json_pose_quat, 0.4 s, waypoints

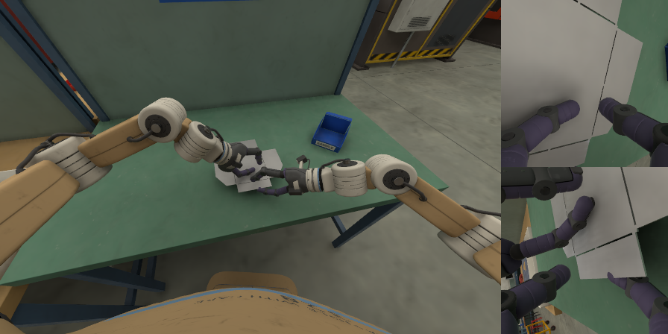R 383 -5 64, 22 86 -47, -11 -46 -88, 33, tips 0 -21 146, 0 29 149. L 451 8 61, 38 -53 -76, 43 -62 65, 16, tips 0 21 146, 0 -12 145. Base. Head 3 50. Camera 99 3 478, 64 3 -77, 5 -100 0
{"right": {"position": [0.383, -0.005, 0.064], "rotation": [0.511, -0.851, 0.105, -0.064], "gripper": 0.033, "thumb": [0.000, -0.021, 0.146], "index": [0.000, 0.029, 0.149]}, "left": {"position": [0.451, 0.008, 0.061], "rotation": [0.332, 0.893, 0.283, 0.107], "gripper": 0.016, "thumb": [0.000, 0.021, 0.146], "index": [0.000, -0.012, 0.145]}, "base": [0.000, 0.000, 0.000], "head": [0.052, 0.871]}

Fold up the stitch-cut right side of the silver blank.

{"right": {"position": [0.389, -0.001, 0.084], "rotation": [0.477, -0.875, 0.073, -0.040], "gripper": 0.025, "index": [0.000, 0.014, 0.144]}, "left": {"position": [0.449, 0.010, 0.045], "rotation": [0.334, 0.894, 0.281, 0.106], "gripper": 0.067, "index": [0.000, -0.064, 0.147]}}
